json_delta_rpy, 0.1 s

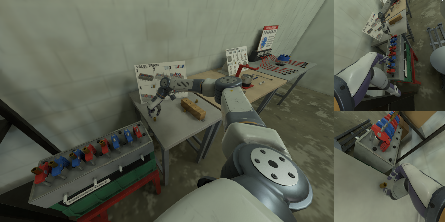R 584 -340 49, 0 0 -100, 23 97 0, 16, tips 14 25 124, 15 68 125, 7 44 74, -10 40 66, -21 39 59. L 410 285 321, 1 0 -100, -34 94 0, 96, tips 15 12 123, 21 -106 124, 4 -106 125, -13 -107 122, -28 -104 102. Base. Head -40 40. Camera 115 -54 547, 59 -49 -65, -64 -77 0

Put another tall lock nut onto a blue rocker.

{"right": {"position": {"x": -0.6, "y": 0.5, "z": -7.0}, "grip": 0.17}}
